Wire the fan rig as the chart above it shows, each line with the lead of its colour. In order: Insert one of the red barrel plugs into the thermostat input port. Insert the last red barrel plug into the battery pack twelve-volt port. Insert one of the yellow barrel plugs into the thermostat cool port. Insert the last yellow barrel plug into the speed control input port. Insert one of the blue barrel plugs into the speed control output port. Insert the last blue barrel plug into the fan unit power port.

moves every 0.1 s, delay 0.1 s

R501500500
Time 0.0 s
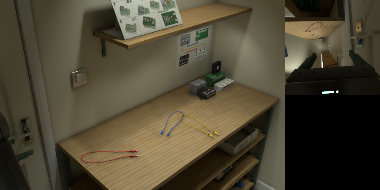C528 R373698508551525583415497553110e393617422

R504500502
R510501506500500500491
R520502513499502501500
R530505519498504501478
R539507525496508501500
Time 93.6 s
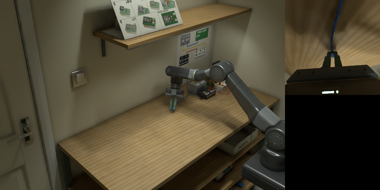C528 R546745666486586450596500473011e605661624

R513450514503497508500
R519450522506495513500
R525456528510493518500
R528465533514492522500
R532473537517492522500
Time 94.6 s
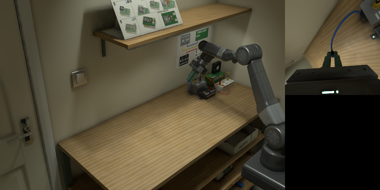C528 R575711700442580486579560516011e637637623

R540492541528495509500
R541492540529496507500
R541491539529498504500
R542492539530499501500
R543493539530499498500
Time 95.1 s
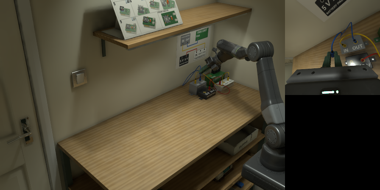C528 R600706726431567526568548556011e653632623

R544493539530500496500
R545495540528501494500
R544499540526503492500
R539508542521503492500
R531518541514502494500
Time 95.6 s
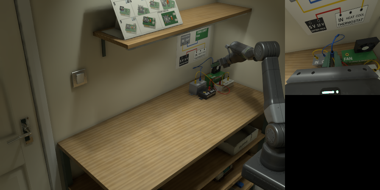C528 R624706749439554558572507569011e661635629

R513527534508501497500
R496530523504501498500
R489524513501501499500
R491516508
R495509504
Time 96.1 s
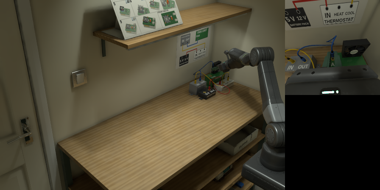C528 R625719762442552563573500568011e661646640

R497505501
hold
R500500499
hold
hold
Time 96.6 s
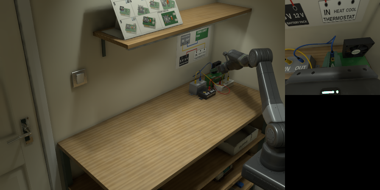C528 R624722763442552563573500568011e660648642

hold
hold
R499499498
R499498497
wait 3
R499503499
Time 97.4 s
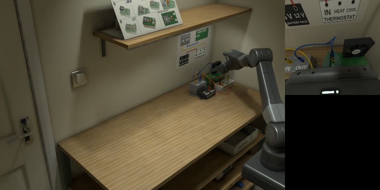C528 R623721763442552563573500568011e660648641

R499508499
R499510499
R500508499
R501506498
R501505498
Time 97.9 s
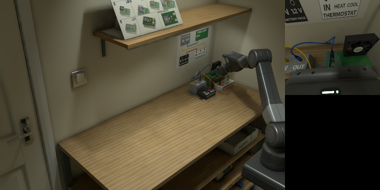C528 R623726763441552563573500568011e659650643

R500505498
R500507498
R500509498
R500510498
R500512498
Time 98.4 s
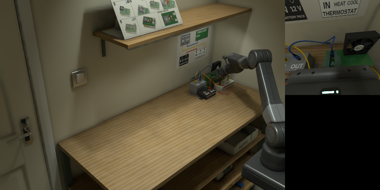C528 R623727763441550563573500568011e660650644

R500514498
hold
hold
R500506498
R500502498
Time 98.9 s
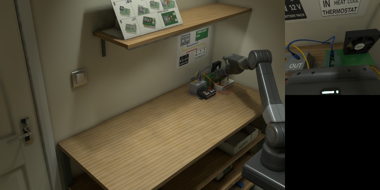C528 R623729763441549564573499568011e660651644

R500499499
R500497498
R500496498
hold
hold
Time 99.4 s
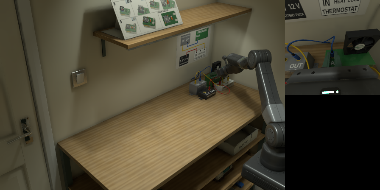C528 R623729763441552563573500568011e659651644

R500498499500500500515
R500499499
hold
hold
hold
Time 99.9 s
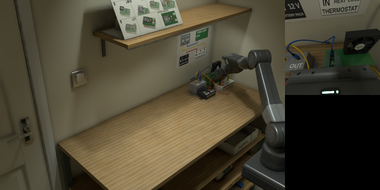C528 R623728763442552562573500568019e659651644

hold
hold
hold
R503496495
R507491490
R514484483
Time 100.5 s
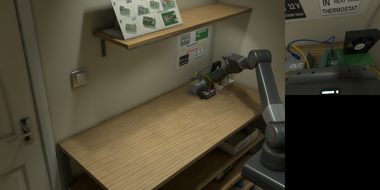C528 R624728762442552562573500568026e660650643

R519478478
R523475474
R524474473498500498500
R524474473496500496500
R524475472494500494500
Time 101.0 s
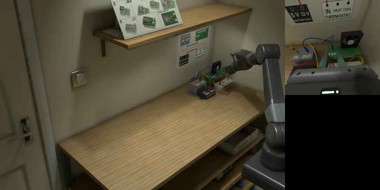C528 R635717751442553562573500568026e665638632

R524476473492500493500
R522476473492500493500
R522476475493500494500
R520477477495500495500
R513484484
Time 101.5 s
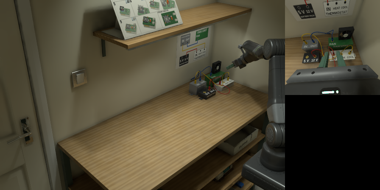C528 R648703737449567554573500568026e669627618

R506492492
R502497497
hold
hold
hold
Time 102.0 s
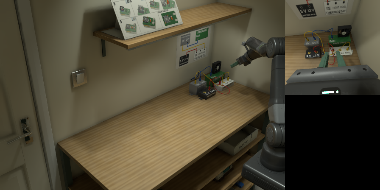C528 R652699733451569553573500568026e670624614

hold
hold
hold
hold
hold
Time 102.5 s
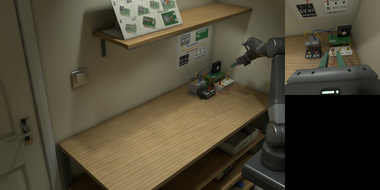C528 R652699733451569553573500568026e670624614

done
